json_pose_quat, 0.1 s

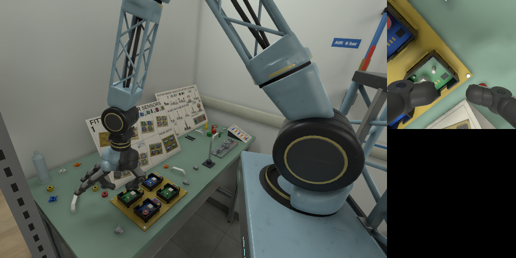R 559 -112 82, 9 1 -100, 93 35 9, 32, tips 0 -29 157, 30 124 157, 0 26 160, -30 125 157. Base. Camera 250 362 584, 12 -89 -43, -98 -17 8
{"arm": {"position": [0.559, -0.112, 0.082], "rotation": [0.036, 0.570, 0.820, 0.031], "gripper": 0.032, "thumb": [0.000, -0.029, 0.157], "index": [0.030, 0.124, 0.157], "middle": [0.000, 0.026, 0.160], "ring": [-0.030, 0.125, 0.157]}, "base": [0.000, 0.000, 0.000]}

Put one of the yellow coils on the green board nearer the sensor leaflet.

{"arm": {"position": [0.609, -0.127, 0.081], "rotation": [0.047, 0.614, 0.788, 0.026], "index": [0.030, 0.125, 0.157]}}
